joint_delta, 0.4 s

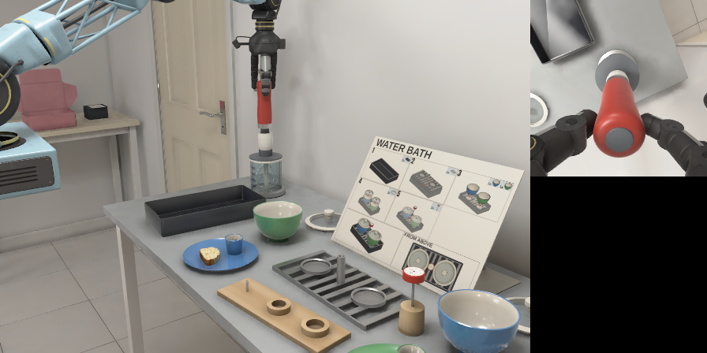R joints -15 59 12 42 -9 80 -37, 914 311 358, -1 2 -100, 50 87 1, 39, tips 0 -32 175, 30 95 176, 0 30 178, -30 96 176. Torso joints 664. Camera -15 -1131 571, 52 81 -29, 84 -54 -2

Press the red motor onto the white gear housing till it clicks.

R501504499519500477501485t500540481i500499501m500441464r500500500
